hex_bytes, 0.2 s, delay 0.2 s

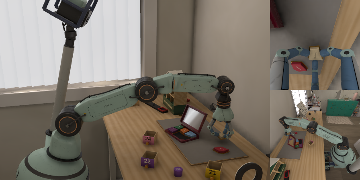R 406 667 1318, 5 100 0, 99 -5 -15, 29, tips 0 -24 133, 20 11 132, -17 10 132. Base. Camera 1467, 0 31 95, 100 1 0

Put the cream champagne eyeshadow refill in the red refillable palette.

6E463E74081A81951BE6F8008027F37E97F27F680C7F47F9800800800
